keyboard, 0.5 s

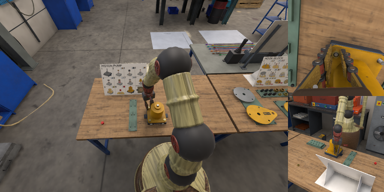R 42 830 525, 4 100 -5, 95 -3 31, 19. Base. Camera 1737, 0 79 61, 100 0 0

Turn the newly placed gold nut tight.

> r1 i3 e60 l3 x7
